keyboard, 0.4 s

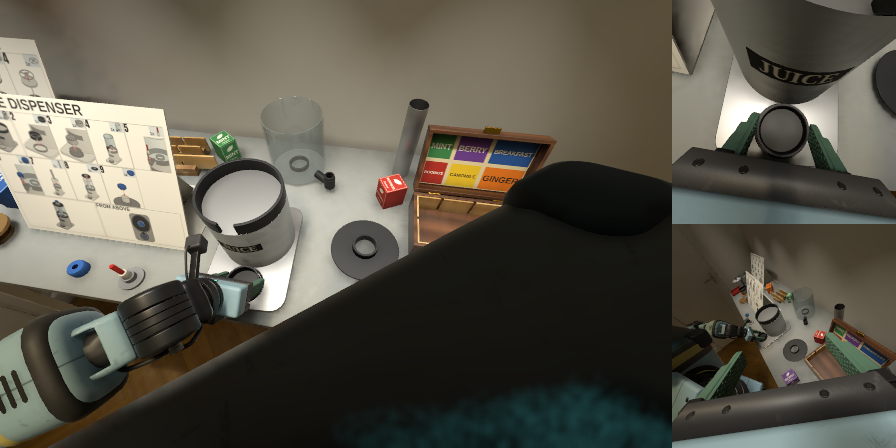R 331 56 182, -76 50 42, 54 13 83, 110. L -190 504 198, 11 83 55, 98 -1 -19, 66. Base. Camera 543, 0 83 55, 100 0 0

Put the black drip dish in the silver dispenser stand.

L> z12
